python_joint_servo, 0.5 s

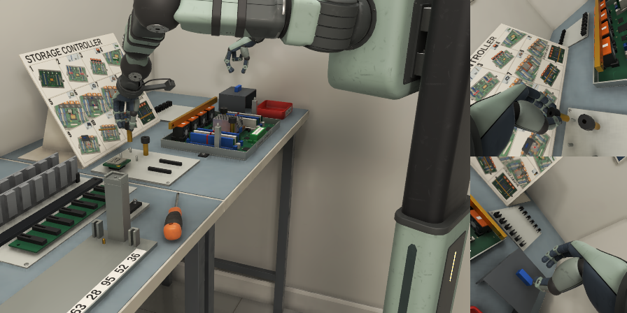R joints 117 15 4 68 -10 -16 -30, 674 -247 137, 1 -1 -100, 94 35 1, 28, tips 13 19 104, 20 60 106, 5 59 105, -8 34 55. L joints 100 49 56 89 26 7 -71, 599 259 75, 4 -1 -100, -94 34 -5, 13, tips 13 -26 105, 17 -52 106, 2 -52 105, -11 -46 102. Torso joints 805. Base. Camera -434 1052 481, 61 -71 -36, -75 -66 2
right.servo_j([2.036, 0.260, 0.073, 1.181, -0.173, -0.283, -0.516])
right.gripper.move(0.028)
right.move_thumb(0.013, 0.019, 0.104)
right.move_index(0.020, 0.060, 0.106)
right.move_middle(0.005, 0.059, 0.105)
right.move_ring(-0.008, 0.034, 0.055)
left.servo_j([1.746, 0.856, 0.971, 1.545, 0.456, 0.120, -1.235])
left.gripper.move(0.013)
left.move_thumb(0.013, -0.026, 0.105)
left.move_index(0.017, -0.052, 0.106)
left.move_middle(0.002, -0.052, 0.105)
left.move_ring(-0.011, -0.046, 0.102)
torso.move(0.805)
base.move(0.000, 0.000, 0.000)

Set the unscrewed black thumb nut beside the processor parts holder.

right.servo_j([2.038, 0.260, 0.073, 1.184, -0.173, -0.283, -0.517])
right.gripper.move(0.029)
right.move_middle(0.005, 0.060, 0.105)
right.move_ring(-0.008, 0.034, 0.056)
left.servo_j([1.717, 0.851, 0.966, 1.535, 0.419, 0.129, -1.244])
left.gripper.move(0.000)
left.move_thumb(0.015, -0.046, 0.098)
left.move_index(0.017, -0.040, 0.101)
left.move_middle(0.003, -0.046, 0.103)
